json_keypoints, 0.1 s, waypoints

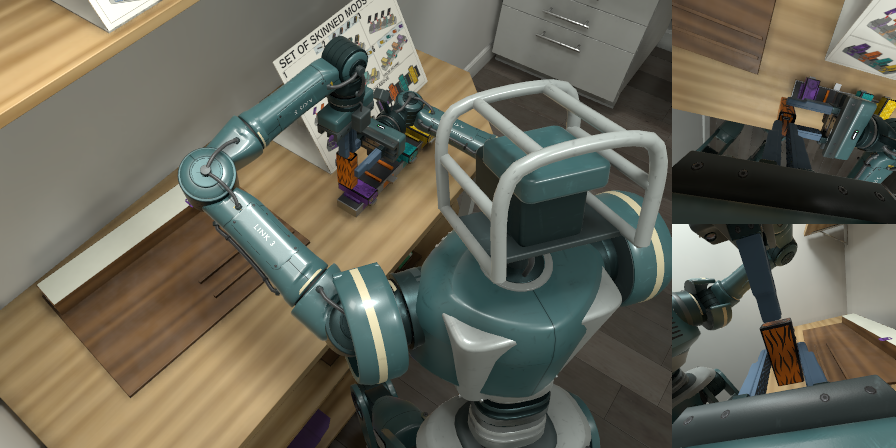R 440 111 985, -57 82 0, 82 57 -1, 37. L 432 119 1044, -1 0 -100, 58 -82 0, 8. Base. Camera -337 350 1876, 58 -15 -80, -29 -96 -3
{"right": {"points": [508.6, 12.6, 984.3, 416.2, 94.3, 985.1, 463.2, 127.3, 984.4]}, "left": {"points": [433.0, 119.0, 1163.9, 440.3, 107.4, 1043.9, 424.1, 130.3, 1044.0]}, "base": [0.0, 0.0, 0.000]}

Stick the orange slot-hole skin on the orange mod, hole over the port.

{"right": {"points": [508.9, 12.2, 984.0, 432.2, 105.0, 984.8, 448.6, 116.5, 984.5]}, "left": {"points": [432.3, 118.7, 1164.1, 438.9, 108.3, 1044.1, 424.5, 128.8, 1044.2]}, "base": [-0.2, 0.1, 0.000]}
